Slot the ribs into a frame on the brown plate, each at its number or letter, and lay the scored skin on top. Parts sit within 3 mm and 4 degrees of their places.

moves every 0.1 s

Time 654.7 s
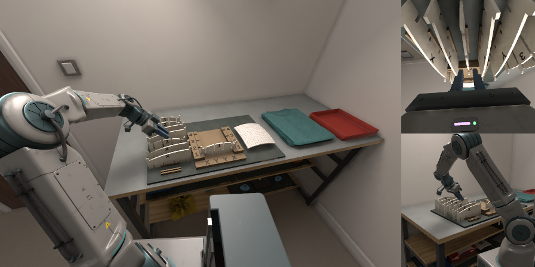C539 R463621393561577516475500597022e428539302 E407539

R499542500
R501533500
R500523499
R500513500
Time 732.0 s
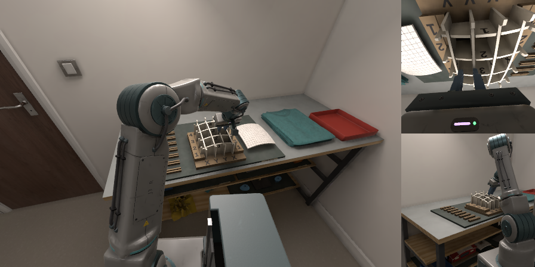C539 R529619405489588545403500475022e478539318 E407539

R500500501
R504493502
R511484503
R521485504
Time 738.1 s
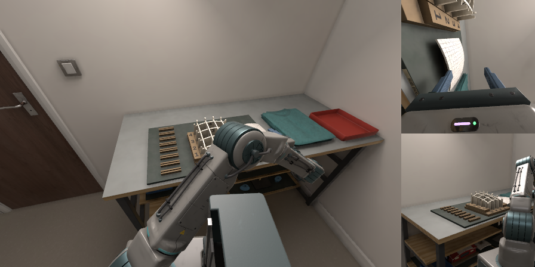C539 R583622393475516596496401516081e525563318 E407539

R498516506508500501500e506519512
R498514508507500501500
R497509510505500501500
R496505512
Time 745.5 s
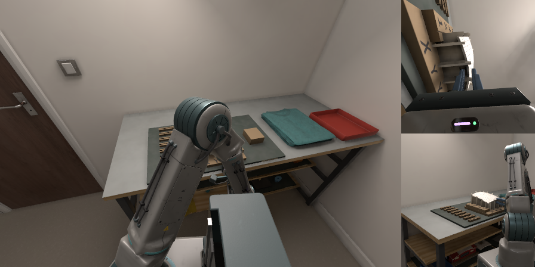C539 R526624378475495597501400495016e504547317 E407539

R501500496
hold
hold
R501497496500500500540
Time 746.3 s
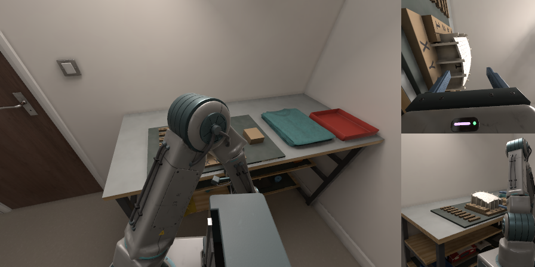C539 R527619373475500597500400500096e501541311 E407539

R502481490484500496500
R501482493483499496500
R502483492483500496500
R502485493485500496500
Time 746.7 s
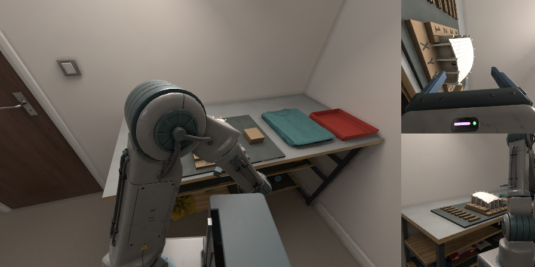C539 R528611369475524594495403523110e489530295 E407539

R501488494488500496500
R501492497491500498500
R501494498494500499500
R500497499497500499500
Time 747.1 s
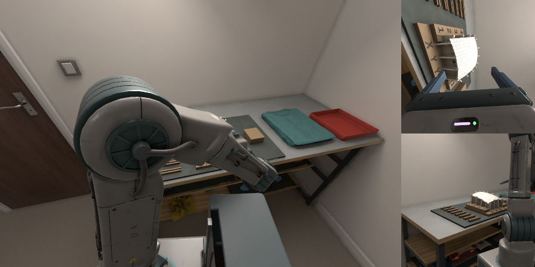C539 R529607367477537590491407536110e483526287 E407539

hold
hold
hold
hold
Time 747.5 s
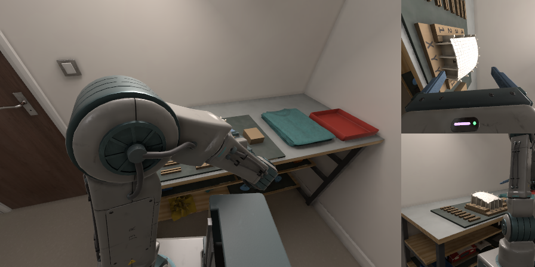C539 R528607367477538590491408537110e483526286 E407539

hold
hold
hold
hold
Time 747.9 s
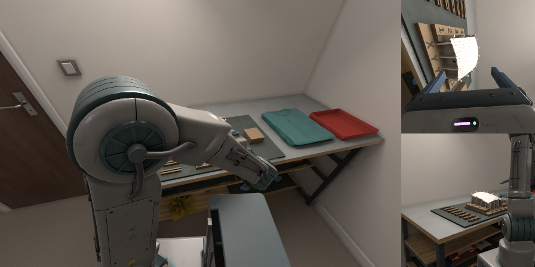C539 R528607367477538590491408537110e483526286 E407539

done
